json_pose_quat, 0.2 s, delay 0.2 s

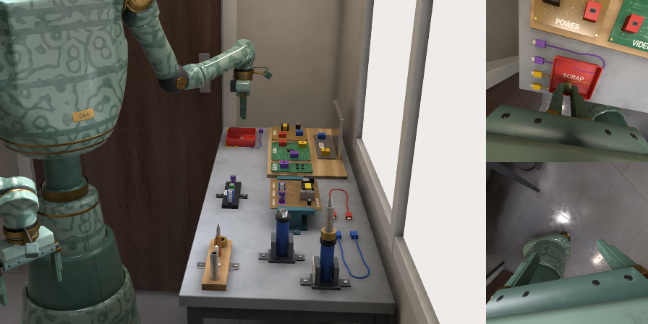R 318 -261 798, 0 0 -100, 0 -100 0, 110. L 28 677 919, 0 -1 -100, 66 -75 1, 15. Base. Camera 1349 -665 1501, -65 66 -38, 71 70 0
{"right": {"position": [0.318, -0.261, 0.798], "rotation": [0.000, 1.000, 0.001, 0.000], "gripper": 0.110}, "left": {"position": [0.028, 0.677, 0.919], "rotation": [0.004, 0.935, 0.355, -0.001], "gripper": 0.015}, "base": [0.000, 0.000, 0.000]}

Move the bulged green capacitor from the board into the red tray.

{"left": {"position": [0.018, 0.682, 0.883], "rotation": [-0.001, 0.935, 0.354, -0.001], "gripper": 0.000}}
